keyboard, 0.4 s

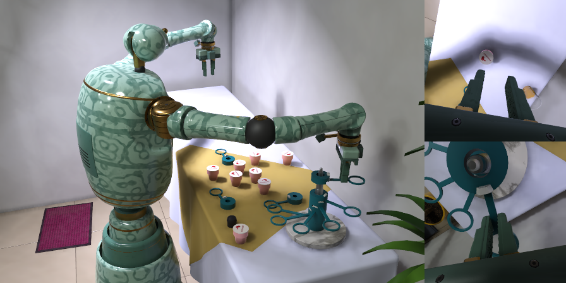R 405 718 1236, -1 100 0, 7 0 100, 9. L -31 623 2105, 0 100 -1, 90 0 44, 30. Base. Camera 928, -1 43 90, 100 2 0

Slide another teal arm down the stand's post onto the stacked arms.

R> f3 x9
